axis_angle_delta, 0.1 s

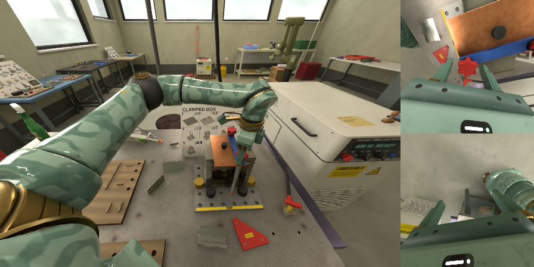R 267 -480 252, -1 0 -100, -91 42 1, 110. L 508 107 268, 0 1 -100, 99 11 0, 64. Base. Head 33 37. Camera 149 47 612, 67 44 -60, 55 -84 0

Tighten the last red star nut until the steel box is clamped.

right position: 0.0 0.0 0.0
left position: 0.0 0.1 0.1; rotation: 0.00 0.01 1.00 2.0; gripper: 3.0
base: 0.0 0.0 0.0
